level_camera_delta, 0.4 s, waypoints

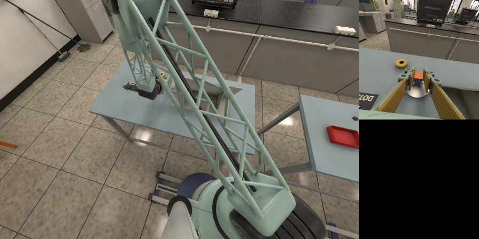R -96 736 755, 23 54 81, 96 0 -27, 29. Base. Camera 1629, 0 88 48, 100 0 0

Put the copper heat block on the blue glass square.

R500504500500500500492
